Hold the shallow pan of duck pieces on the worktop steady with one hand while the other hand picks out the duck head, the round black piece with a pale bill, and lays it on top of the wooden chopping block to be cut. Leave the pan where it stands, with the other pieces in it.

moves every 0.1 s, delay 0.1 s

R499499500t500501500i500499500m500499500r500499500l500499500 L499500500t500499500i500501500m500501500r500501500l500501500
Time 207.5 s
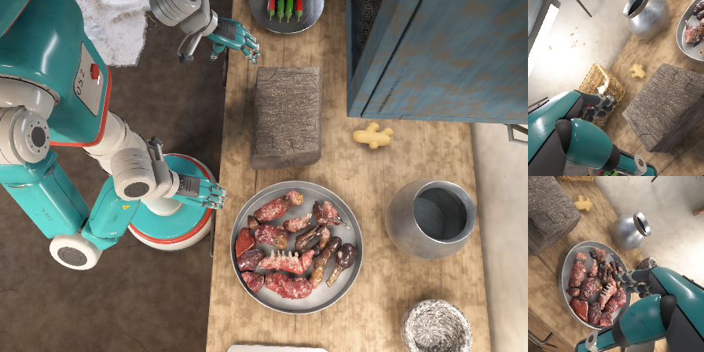C574 R467682291500600500600500496064t510492581i514569582m503570583r492570580l481569568e415681269 L482669351500600500400500504064t510508581i514431582m503430583r492430580l481431568e454643404

R503501499500501499500t500512501i500488501m500488500r500488500l500491504 L499502498499501499500t500488501i500512501m500512500r500512500l500509504
R509503497t500514501i500487501 L499506493499503497500t500486501i500514501
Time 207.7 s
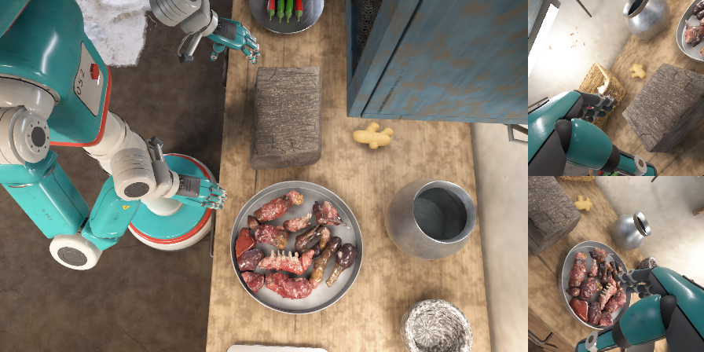C574 R468682291500600500600500496064t510494582i514568582m503569583r492569580l482567568e415681269 L482669351500600500400500504064t510507582i514432582m503431583r492431580l482433568e454643404

R518507493500502498500t500512500i500489500m500488500r500489500l500492503 L500512486498506494500t500488500i500512500m500512500r500511500l500508503
R528511488500504496500t500506500i500498500m500499500r500496500 L501519479497509492500t500490500i500510500m500512500r500512500l501516501
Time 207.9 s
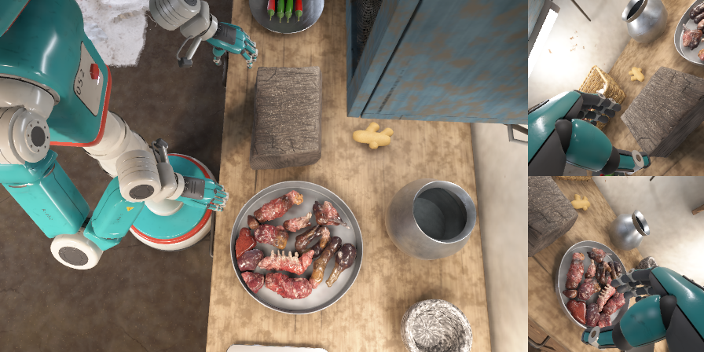C574 R471683290501600500600499495045t510504582i514558583m503559583r492559580l481561571e416681269 L482671349503600499400503507045t510496582i514443583m503441583r492441580l481439571e454644404

R536514485499506495500t502524495i500488498m500493499r500496500l500496501 L502524474496511490500t500488500i500511500m500512500r500512500
R539515484499506494500t500510499i500496500m500497500r500498500 L502526472495512489500t500492499i500503499m500502499r500507500l500506500
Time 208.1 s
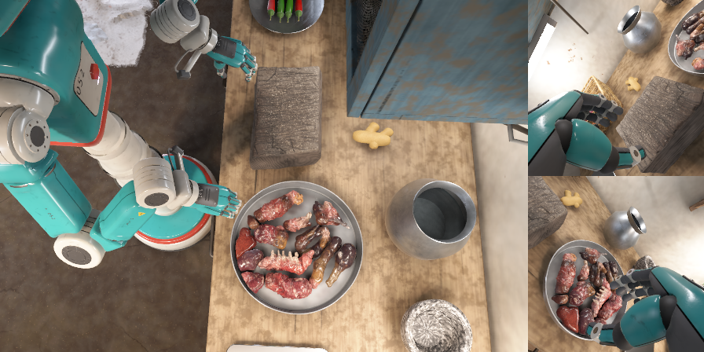C574 R478686287504600500600496491039t510508582i514556583m503557583r492556580l481558572e417681270 L483676344509599496402510514033t510491582i514449583m503448583r492448581l482449572e455647402

R540515485499506494500t500496500i500501500m500498500 L502527471495513489500t502476492i500512496m500505498r500505500l500502500
R541515485500506494500 L501527471495513489500t500493499i500505499m500503500
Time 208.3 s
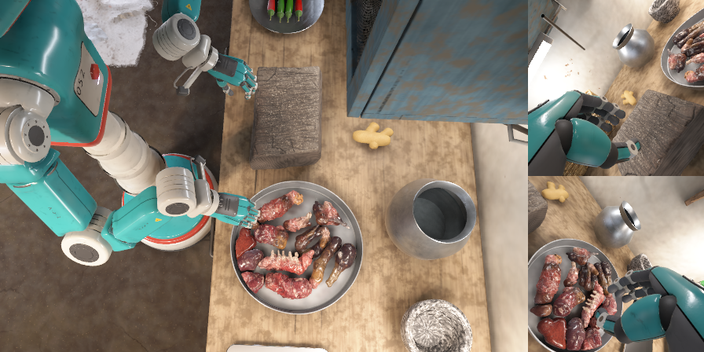C574 R487690283508600499599492487023t511519581i514550583m503554583r492555580l481556572e420681271 L484681337517598491404518523023t510484582i514452583m503451582r492452580l482452572e455652399

R541515484500506494500i500503500 L501527471495513489500t502481492i500513496m500508498
R540516484499506494500t500496500 L502527471495513488500t499510503i500497502m500502501
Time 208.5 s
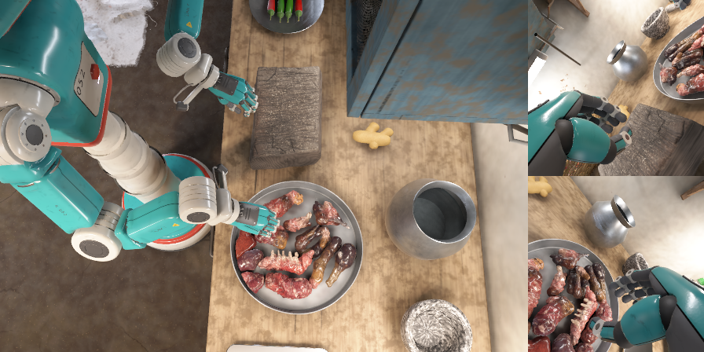C574 R496693280512599499598488483034t510510582i514554583m503554583r492555580l481556572e424680273 L485687331523596486409527531008t511474579i514459581m503454582r492454581l482453572e455656396

R539515485499505494500 L502526472495513488500e497517484
R538514486500505494500 L502525474495512489500e497515483
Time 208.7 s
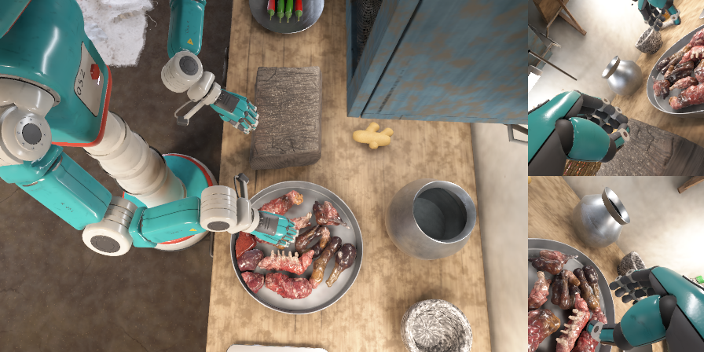C574 R505697276516599497596484478036t510508582i514554583m503554583r492555580l481556572e429679275 L486693324530593480415536539006t511474580i514460582m503456582r492455580l482453572e454661393

R531511489500505495500 L501520478496510492500
R520507493499503497500 L500514485497507494500
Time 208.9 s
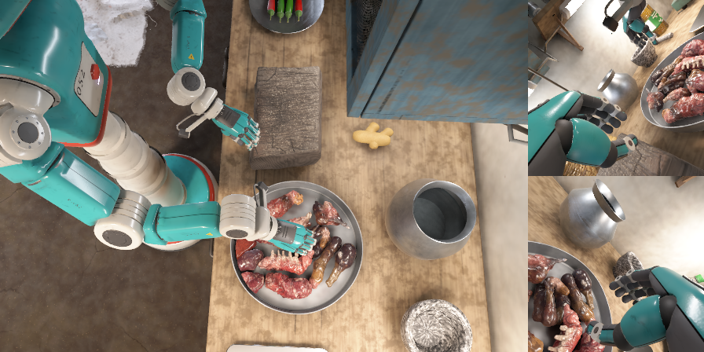C574 R513700273519598497595481475037t510508582i514554583m503554583r492555580l481556572e434677277 L486699318535590474422543545017t510482582i514456583m503455583r492455580l482453572e453664389

R510503497499502498500 L499507493
R503500499 L499502498
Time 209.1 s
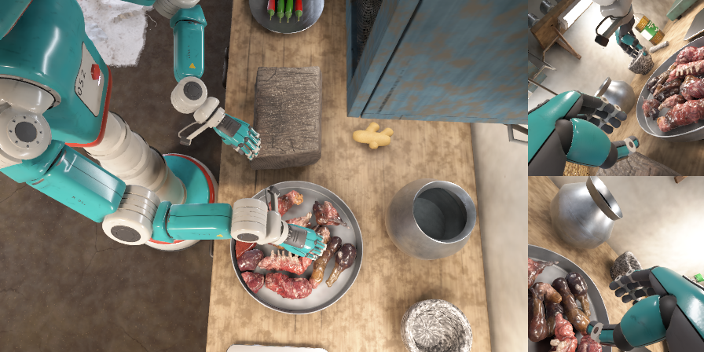C574 R517701272521598496594479473037t510508582i514554583m503554583r492555580l481556572e438675279 L487701315537588471425547547018t510483582i514456583m503455583r492455580l482453572e452667387

L499499500500500499500
hold
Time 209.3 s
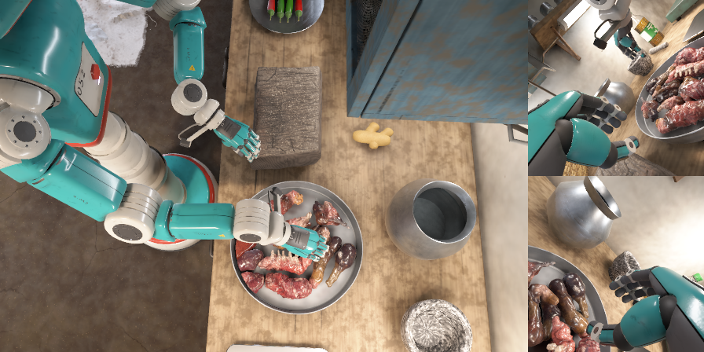C574 R518701271521598495594478473037t510508582i514554583m503554583r492555580l481556572e439674280 L487702315537588471425547547018t510483582i514456583m503455583r492455580l482453572e452668386

hold
L499500502
hold
R497498502
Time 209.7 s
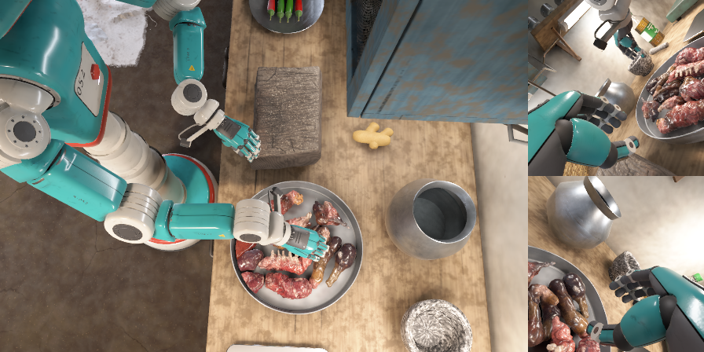C574 R518702271521598495594478473037t510508582i514554583m503554583r492555580l481556572e439674280 L487702315538588471426548547018t510483582i514456583m503455583r492455580l482453572e452668386

hold
hold
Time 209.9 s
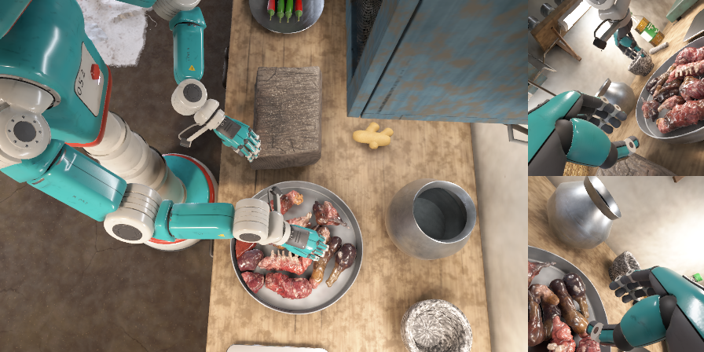C574 R518701271521598495594478473037t510508582i514554583m503554583r492555580l481556572e439674280 L487702315538588471426548547018t510483582i514456583m503455583r492455580l482453572e452668386

hold
L499498501
R498498502
Re502502500 Le503501500
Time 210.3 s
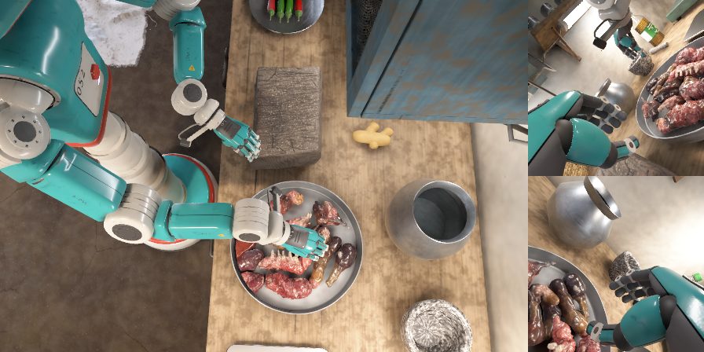C574 R518701271521598495594478473037t510508582i514554583m503554583r492555580l481556572e439674280 L487702315538588471426547547018t510483582i514456583m503455583r492455580l482453572e452668386

Re503505499 Le503503501
Re503506499 Le504504501
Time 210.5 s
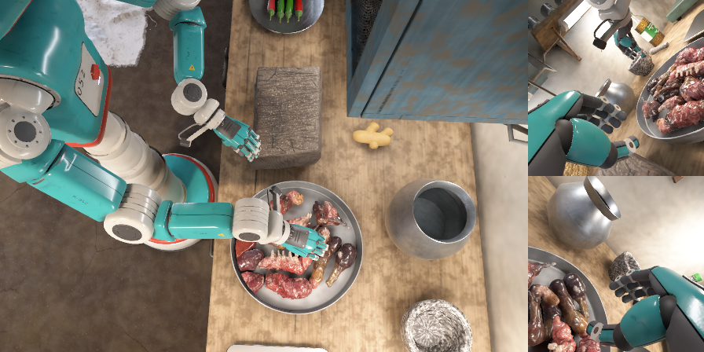C574 R518701272522598495594478473037t510508582i514554583m503554583r492555580l481556572e439675280 L487701315538588471426547547018t510483582i514456583m503455583r492455580l482453572e452668386

Re503507499 Le504504501
R498498500e504508499 Le505505501
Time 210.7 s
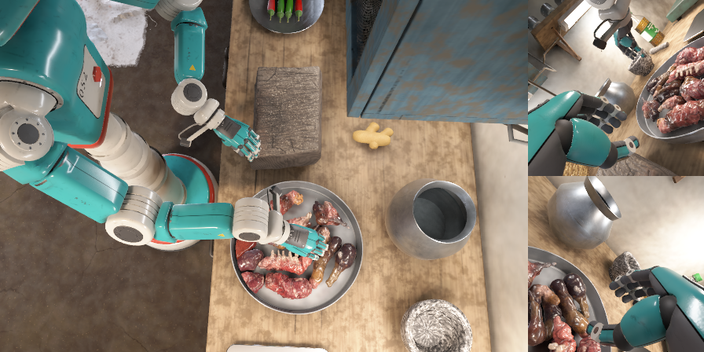C574 R518701272521598496594478473037t510508582i514554583m503554583r492555580l481556572e439677279 L487701315538588471426547547018t510483582i514456583m503455583r492455580l482453572e453669386

Re504510499 Le505506502
Re505511499 Le505507502
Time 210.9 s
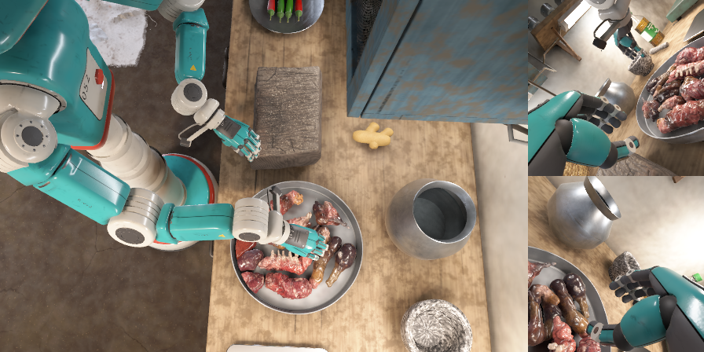C574 R518701272521598495594478473037t510508582i514554583m503554583r492555580l481556572e439679279 L487701315538588471426547547018t510483582i514456583m503455583r492455580l482453572e454670387

Re505512498 L499498501e506508502
Re506513498 Le506509502
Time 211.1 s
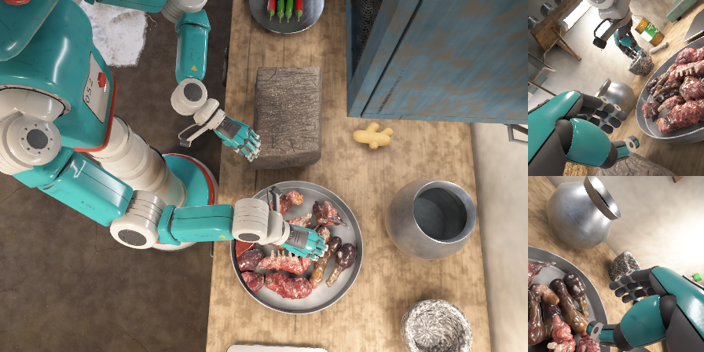C574 R517701271521598495594478473037t510508582i514554583m503554583r492555580l481556572e440681278 L487701315538588471426547547018t510483582i514456583m503455583r492455580l482453572e455672387

Re507513498 Le507509501
Re507513498 Le507509501
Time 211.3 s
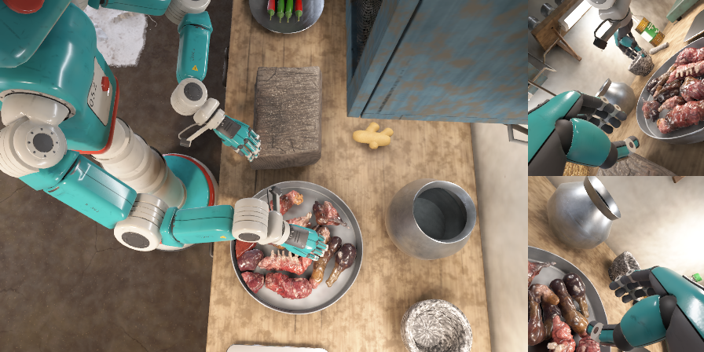C574 R518701272521598495594478473037t510508582i514554583m503554583r492555580l481556572e441685277 L487701315538588471426547547018t510483582i514456583m503455583r492455580l482453572e456674388

Re508513498 Le507510501
Re508513499 Le507510501
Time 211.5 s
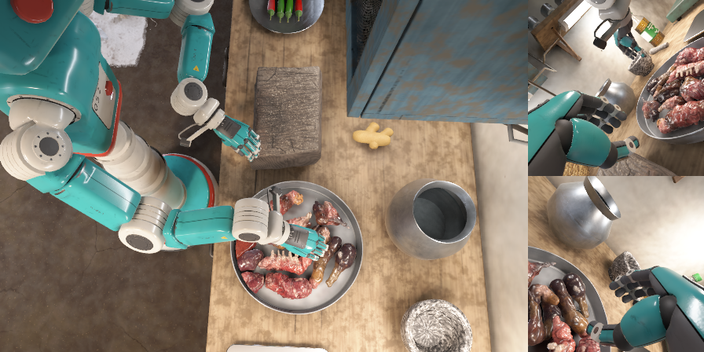C574 R517701271521598495594478473037t510508582i514554583m503554583r492555580l481556572e442688277 L487701315538588471426547547018t510483582i514456583m503455583r492455580l482453572e458676388

Re509513499 Le506510500
Re509512499 Le506510500
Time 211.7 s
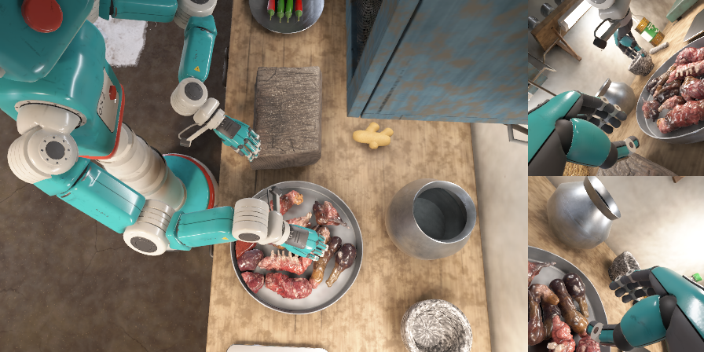C574 R517701271521598495594478473037t510508582i514554583m503554583r492555580l481556572e443691276 L487701315538588471426547547018t510483582i514456583m503455583r492455580l482453572e459678388

Re509512499 Le506509500
Re509511499 Le506509500
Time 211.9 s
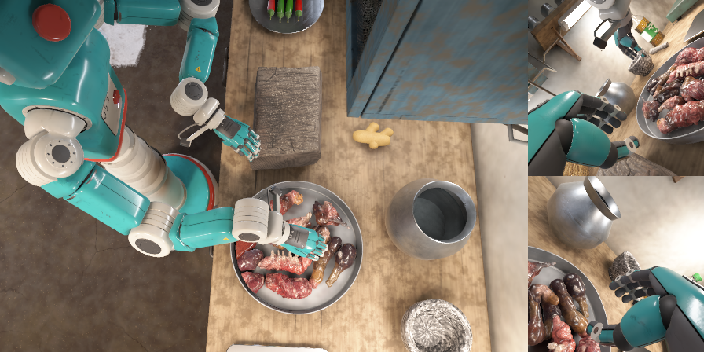C574 R518701272521598496594478473037t510508582i514554583m503554583r492555580l481556572e445694276 L487701315538588471426547547018t510483582i514456583m503455583r492455580l482453572e460680388

Re509511500 Le506509499
Re510511500 Le505509499
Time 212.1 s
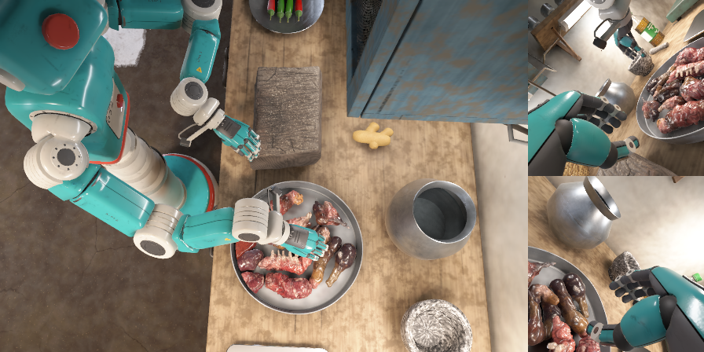C574 R517701271521598495594478473037t510508582i514554583m503554583r492555580l481556572e446697275 L487701315538588471426548547018t510483582i514456583m503455583r492455580l482453572e462682388

Re510510500 Le505510499
Re510510500 Le505510499
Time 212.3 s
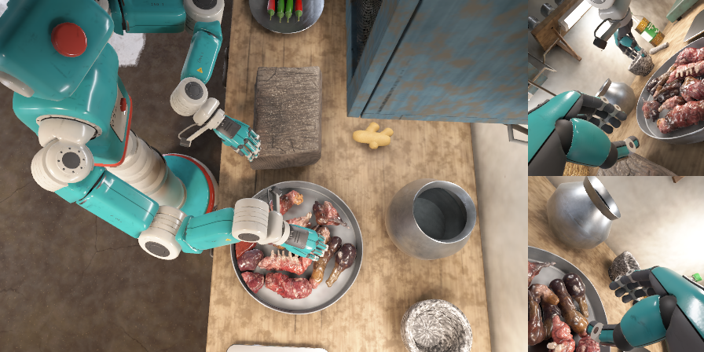C574 R517701271521598495594478473037t510508582i514554583m503554583r492555580l481556572e448699275 L487701315538588471426547547018t510483582i514456583m503455583r492455580l482453572e463684387

Re510510500 Le505509499
Re510509500 Le505509499
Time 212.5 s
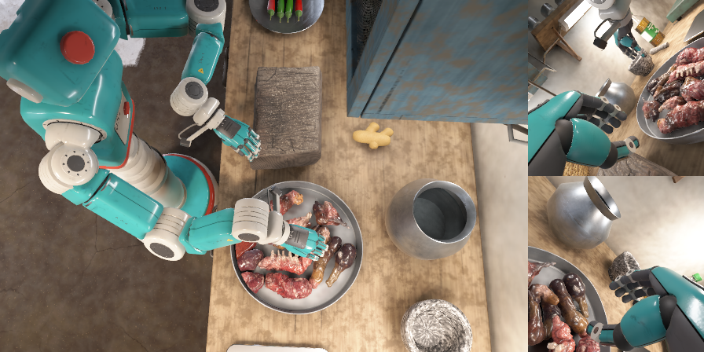C574 R517701271521598495594478473037t510508582i514554583m503554583r492555580l481556572e450702275 L487701315538588471426547547018t510483582i514456583m503455583r492455580l482453572e464686387

Re510509501 L499500501e504509499
Re510508501 Le504509499
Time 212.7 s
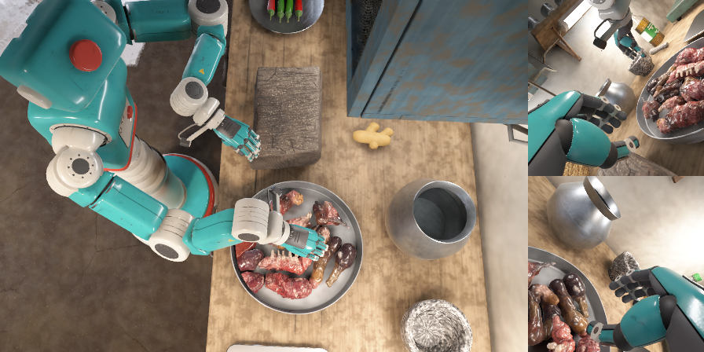C574 R517701271521598495594478473037t510508582i514554583m503554583r492555580l481556572e452704274 L487701315538588471426547547018t510483582i514456583m503455583r492455580l482453572e465688387

Re508507501 Le503508499
Re506505501 Le503507499
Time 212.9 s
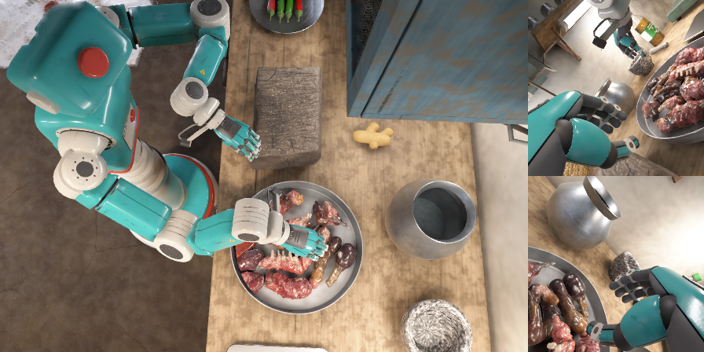C574 R518701271521598495594478473037t510508582i514554583m503554583r492555580l481556572e453706274 L487701315538588471426548547018t510483582i514456583m503455583r492455580l482453572e466690386

R498500502e505504501 Le502506499
Re504503501 Le501506500
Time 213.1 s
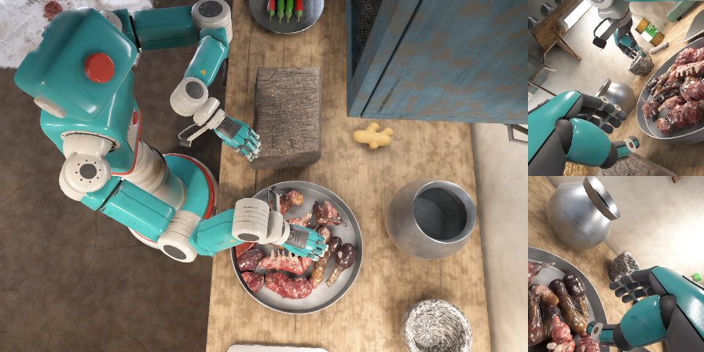C574 R518701271521598495594478473037t510508582i514554583m503554583r492555580l481556572e455707274 L487701315538588471426547547018t510483582i514456583m503455583r492455580l482453572e467691386

R499500501e504502502 L499500501e501505500
Re503502502
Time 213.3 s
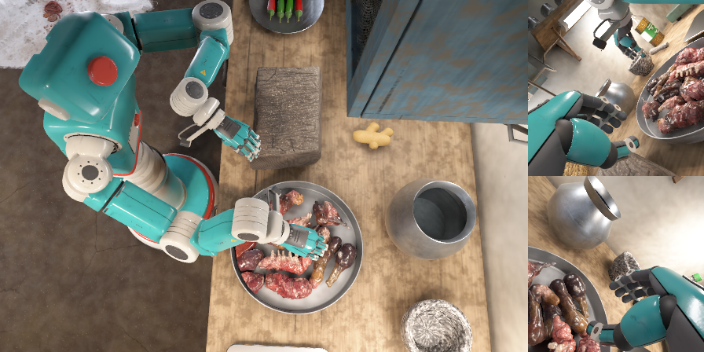C574 R517701272521598495594478473037t510508582i514554583m503554583r492555580l481556572e455708274 L487701315538588471426547547018t510483582i514456583m503455583r492455580l482453572e467692385

L499501501
hold
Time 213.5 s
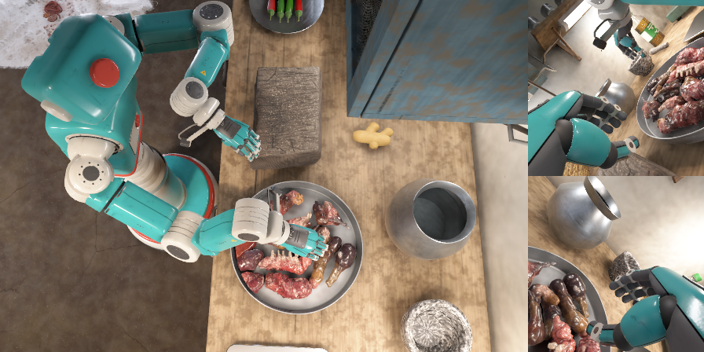C574 R518701272521598495594478473037t510508582i514554583m503554583r492555580l481556572e456708275 L487701315538588471426547547018t510483582i514456583m503455583r492455580l482453572e467693385

hold
R505504499500501499500 L499505497499502499500
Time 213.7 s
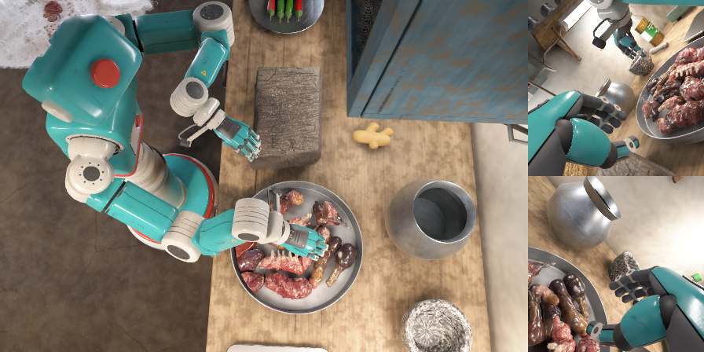C574 R518701272521598495594478473037t510508582i514554583m503554583r492555580l481556572e456708275 L487701315538588471426548547018t510483582i514456583m503455583r492455580l482453572e467693385

R513508495500502498500 L500511492498504497500
R524513491500503497500 L501521485497507494500
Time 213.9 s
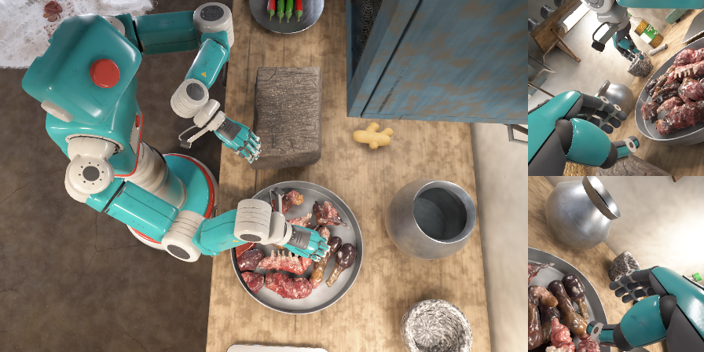C574 R519702271522597495593477472037t510508582i514554583m503554583r492555580l481556572e456708275 L487703314538587469427549548018t510483582i514456583m503455583r492455580l482453572e467694385

R532518488500504496500 L502528479496510492500
R535524487500505495500 L502531477496511491500
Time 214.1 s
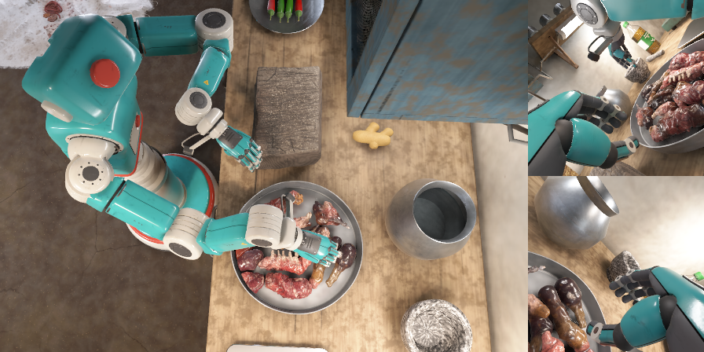C574 R526705268524597495592475469037t510508582i514554583m503554583r492555580l481556572e457708276 L488708310540584465433554551018t510483582i514456583m503455583r492455580l482453572e467697384

R532526488500505495500 L501530478496510490500
R522522492499503496500 L500524483497508492500
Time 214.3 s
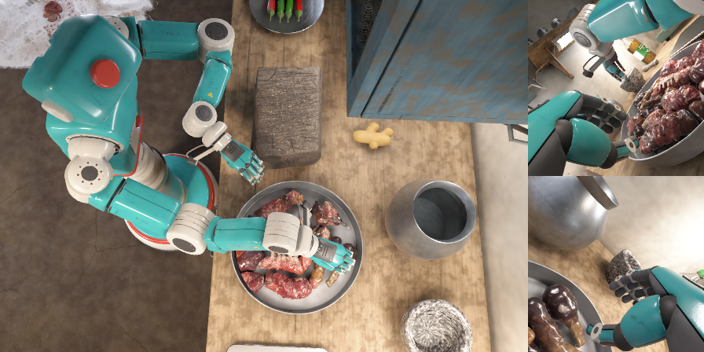C574 R534711265527596494590472466037t510508582i514554583m503554583r492555580l481556572e459705278 L488715304543580459441559555018t510483582i514456583m503455583r492455580l482453572e467703382

R512515496499502498500 L499516489498506495500
R504508499 L499507495
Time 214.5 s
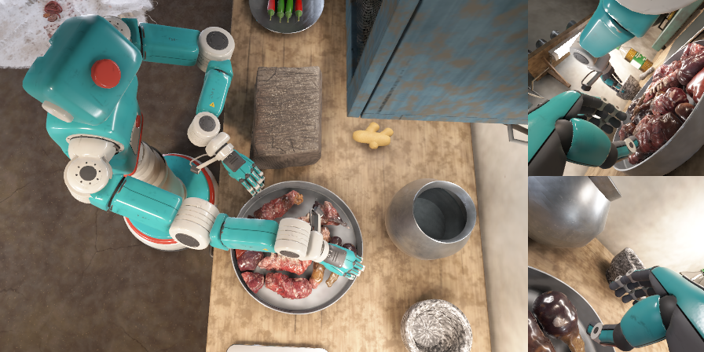C574 R539715263529595493589470464037t510508582i514554583m503554583r492555580l481556572e460702280 L489719301545577455447563556018t510483582i514456583m503455583r492455580l482453572e466708381

R499502501500501499500
hold
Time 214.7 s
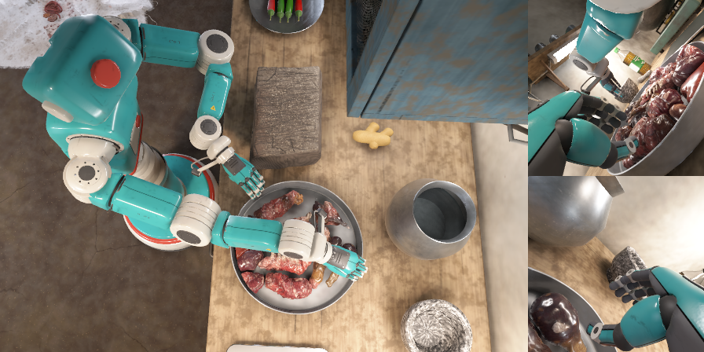C574 R540717263530595493588470464037t510508582i514554583m503554583r492555580l481556572e461700281 L489721300545577454449564557018t510483582i514456583m503455583r492455580l482453572e465710380

hold
hold
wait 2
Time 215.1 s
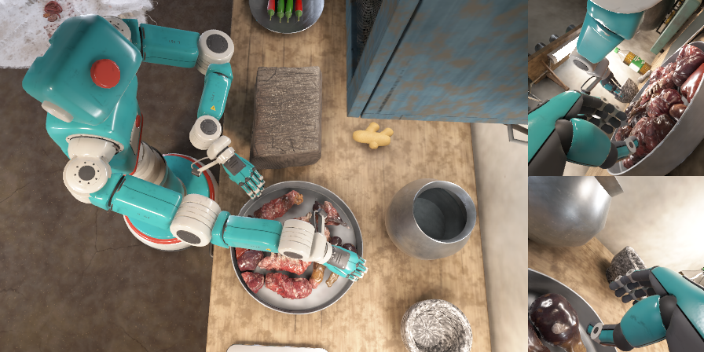C574 R540717263530595493588469463037t510508582i514554583m503554583r492555580l481556572e461700281 L489721300545577454449564557018t510483582i514456583m503455583r492455580l482453572e465710380

L498498502
hold
hold
